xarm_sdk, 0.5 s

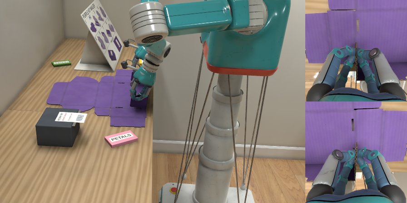R 390 -55 868, 34 -3 -94, -62 -76 -20, 1, tips 0 -7 122, 8 0 122, 0 7 121, -8 0 124. L 373 159 855, 35 -2 -94, 71 -65 27, 0, tips 0 7 122, 8 0 122, 0 -7 122, -8 0 123. Base. Camera 282 1343 1433, 2 -89 -45, -100 -5 6
right.set_servo_cartesian([389.5, -54.6, 867.8, -168.1, -15.9, -42.3])
right.set_gripper_position(3)
right.move_thumb(0.0, -7.0, 122.3)
right.move_index(7.6, 0.0, 122.3)
right.move_middle(0.0, 7.0, 121.1)
right.move_ring(-7.8, 0.0, 123.7)
left.set_servo_cartesian([372.8, 159.2, 854.6, 163.8, -12.3, 51.2])
left.set_gripper_position(1)
left.move_thumb(0.0, 6.7, 121.9)
left.move_index(8.1, 0.0, 121.9)
left.move_middle(0.0, -6.8, 122.1)
left.move_ring(-7.8, 0.0, 122.9)
base.move(0.0, 0.0, 0.0)

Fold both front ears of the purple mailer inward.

right.set_servo_cartesian([385.4, 20.4, 966.8, -181.8, -28.7, -38.2])
right.set_gripper_position(0)
right.move_thumb(0.0, 13.3, 107.5)
right.move_index(-22.4, 1.0, 96.3)
right.move_middle(0.0, -19.9, 98.1)
right.move_ring(22.0, 2.0, 99.8)
left.set_servo_cartesian([372.3, 193.5, 842.8, 152.1, 1.0, 51.0])
left.set_gripper_position(0)
left.move_thumb(-1.0, -12.9, 107.2)
left.move_index(-16.9, 1.0, 103.9)
left.move_middle(-3.0, 21.1, 100.1)
left.move_ring(23.7, 1.0, 93.6)
